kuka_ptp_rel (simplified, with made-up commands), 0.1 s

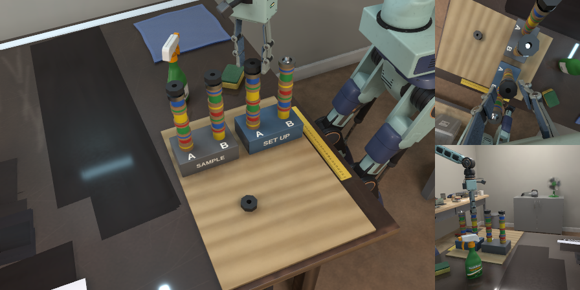R joints 0 25 17 92 -7 64 -26, 526 114 286, 0 1 -100, 69 -72 -1, 55. Torso joints 381. Camera 767 851 834, -12 -67 -74, -96 26 -8

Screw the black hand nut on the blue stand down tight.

PTP_REL {A1 1.52, A2 0.05, A3 2.13, A4 0.26, A5 -1.18, A6 -0.10, A7 -10.33}
